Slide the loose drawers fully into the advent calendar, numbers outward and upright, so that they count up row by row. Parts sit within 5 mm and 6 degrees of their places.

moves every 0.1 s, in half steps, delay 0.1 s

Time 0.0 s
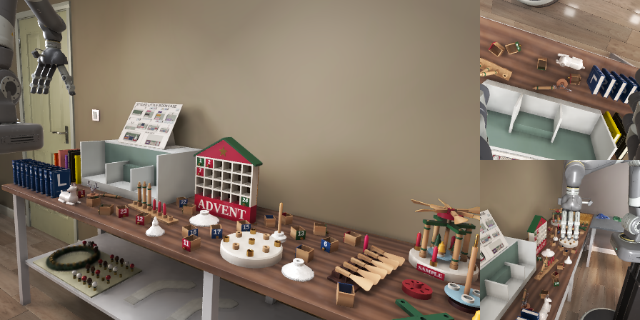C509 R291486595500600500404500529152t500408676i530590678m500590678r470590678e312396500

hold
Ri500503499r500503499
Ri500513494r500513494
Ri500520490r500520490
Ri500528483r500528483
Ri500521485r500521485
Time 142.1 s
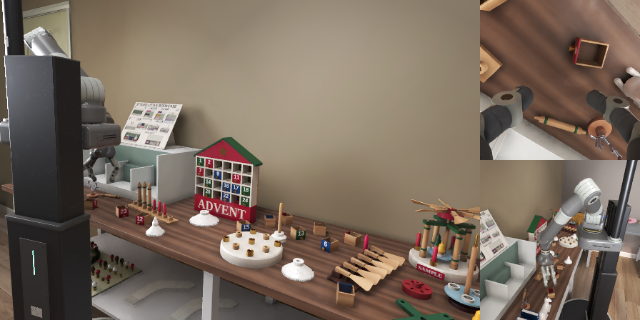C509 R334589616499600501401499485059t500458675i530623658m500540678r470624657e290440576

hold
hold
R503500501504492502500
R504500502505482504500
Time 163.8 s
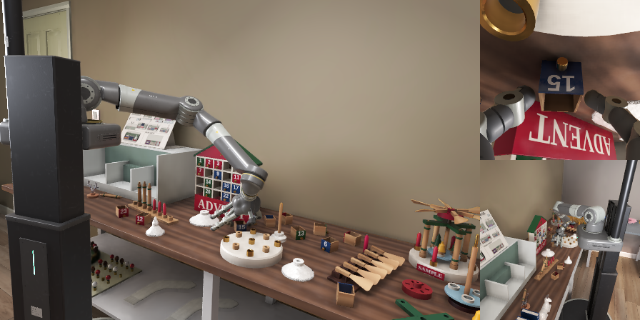C509 R506616558487584553403500477055t500460676i530623658m500538678r470620661e446501565

R499496498t500497500m500503500
R502480492r500503497
R504460483
R501436476499498498500r500503497
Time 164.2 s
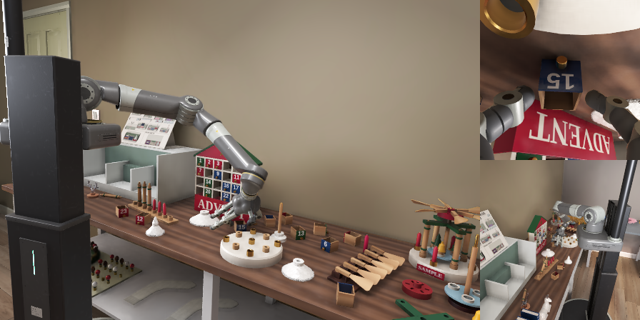C509 R506611557487584553403500477059t500458676i530624657m500541678r470618663e446498565

R498424471497494495500r500503497
R500430469496490493500r500503497
R504446472496488493500
R508466474499486494500r500505496
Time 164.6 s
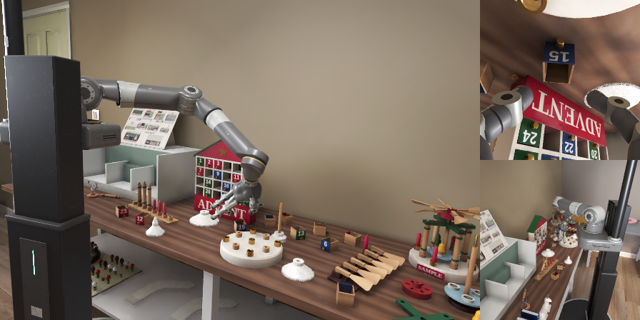C509 R506597550488586550404504471060t500457676i530624657m500541678r470615665e446488567

R511488479499484494500r500506495
R510510489499488494500
R506526501500492496500r500505496
R501534509501496497500r500505496
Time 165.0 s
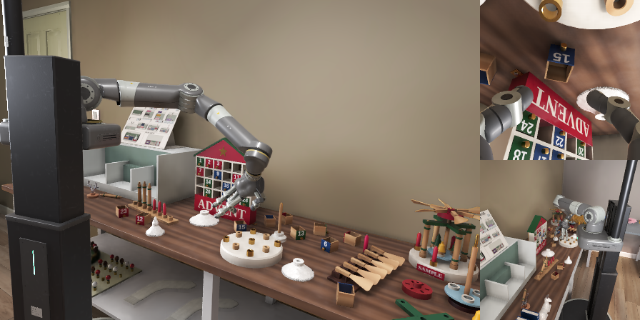C509 R508597547488587548408507463060t500457676i530624657m500541678r470618663e446490565

R500530512r500505496
R497518507499500498500r500504496
hold
R500500500r500503497
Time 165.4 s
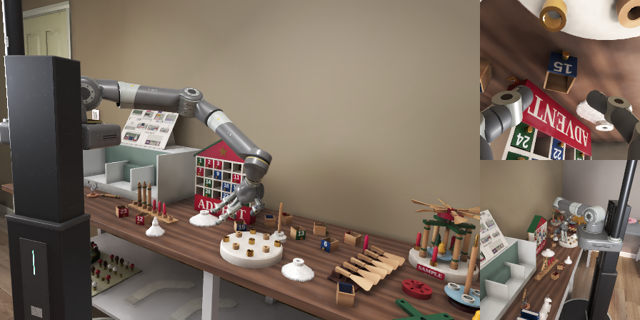C509 R508602549488587548408509461060t500457676i530624657m500541678r470621660e446493565

Rr500503497
R500504500
R496520509
R494540518e495532508
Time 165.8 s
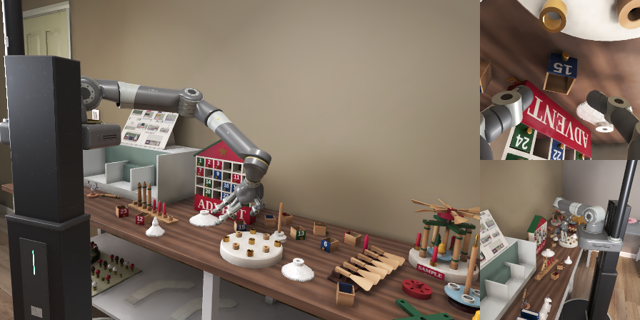C509 R508603549488587548408509461060t500457676i530624657m500541678r470621661e446494566

R495550522t500504499i500499501m500494499r500503497e494538509
R494550520t500503500i500501500m500497500r500504496e496538505
R493542516t500507499i500498502m500490498r500503497
R496530512t500501501i500500499m500500501r500505495
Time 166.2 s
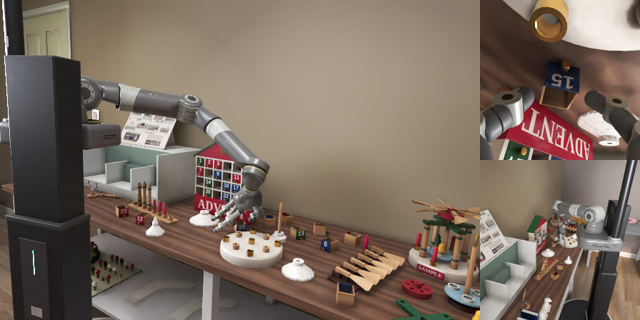C509 R506613554488587548408508461054t500460675i530625657m500537678r470620661e445502567

R498516508r500503497
Ri500504496r500503497
R500500500t500499500i500503497r500503497
Rt500505500i500504496m500495500r500507494
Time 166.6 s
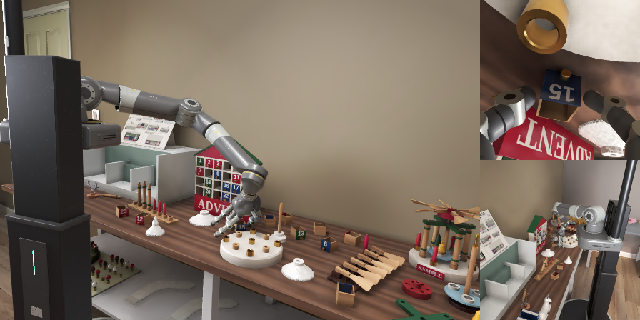C509 R506616555488587548408509461053t500460676i530621661m500537678r470617663e444503567

Rt500513500i500504496m500487500
hold
Rt500512500m500489500
Rt500510497i500503497m500483494r500499501
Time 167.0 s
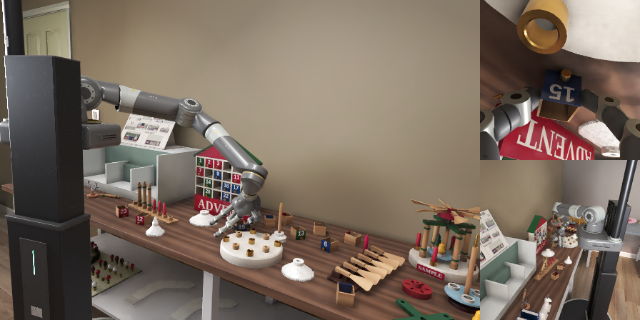C509 R506616555488587548408509461040t500468677i530619662m500531680r470625657e444503567

Rt500520492i500499500m500465485r500495504
Rt500529487i500496503m500453476r500491507
Ri500495504m500455477r500492506
Rt500532487i500496503m500453477r500492506
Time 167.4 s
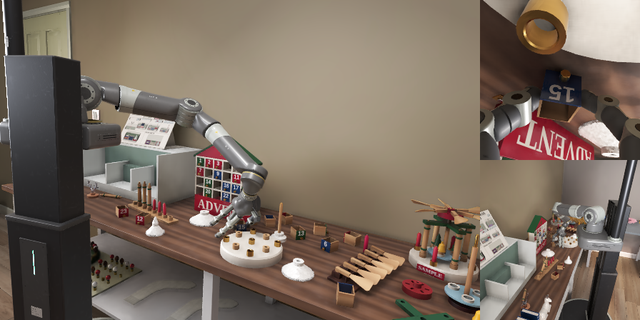C509 R506617555488587548408509461037t500469676i530612667m500529678r470617664e444503567

Ri500497502r500492505
Rr500492505
R500496500i500498501r500492505
R498480501i500497502r500492505
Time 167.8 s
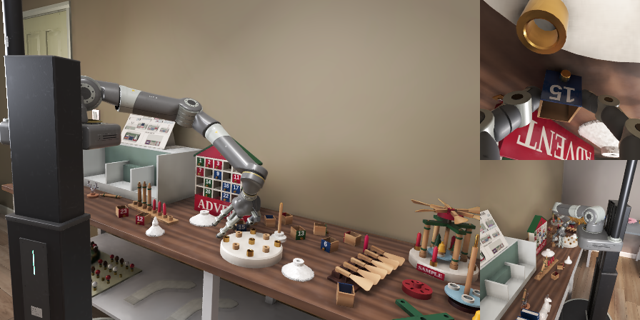C509 R506616555488587548408509461037t500469676i530609670m500529678r470607670e444503567

R495460503500502500500i500496502r500492505
R480442513500510500500i500496502r500492504
R460434520500520500500
R444438532500528500500i500496502r500496502
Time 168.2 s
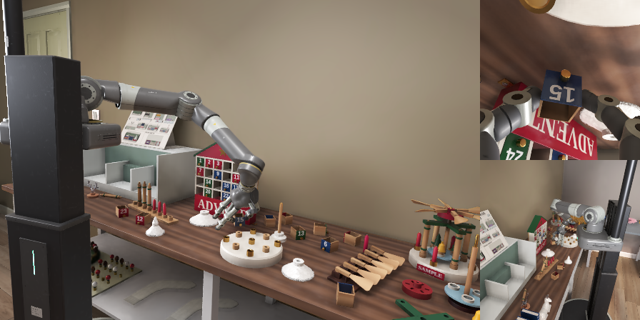C509 R500603558494587549404509472037t500469676i530604672m500529678r470597675e441492575

R436448537501532502500i500495502r500497501
R433456539501534502500e444438570
R431462537501536502500i500495502e441446564
R431468537501536502500i500495502
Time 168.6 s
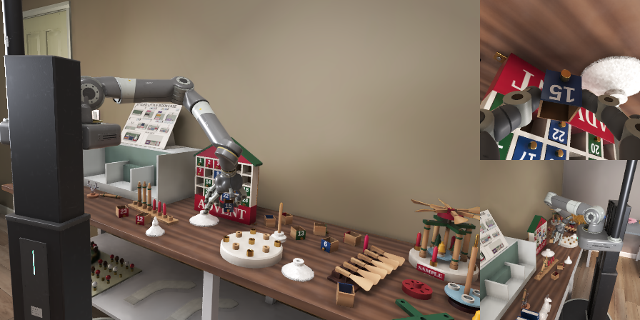C509 R486594567508587549400509499037t500469676i530598675m500529678r470595676e429477591

R431470540501534502500
R433468544501534502500
R433468548501534502500
R438468552498532501500e411448546
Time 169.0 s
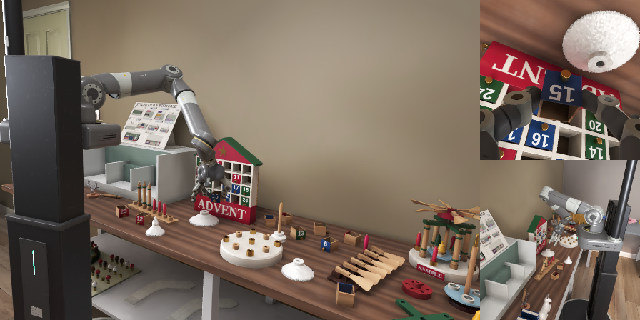C509 R473588575519586547403509523037t500469676i530595676m500529678r470595676e413464602

R450472556498528501500e407454543
R473480559500520500500e426468529
R496488554501512502500e450480519
R512494542
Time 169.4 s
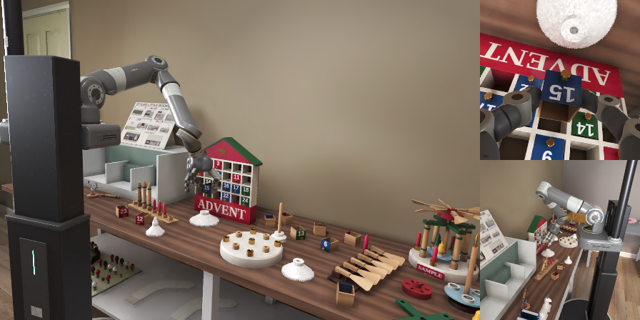C509 R466583587526587543408509538037t500469676i530595676m500529678r470595676e396456609

R516498530
R510500517500500500500
hold
hold
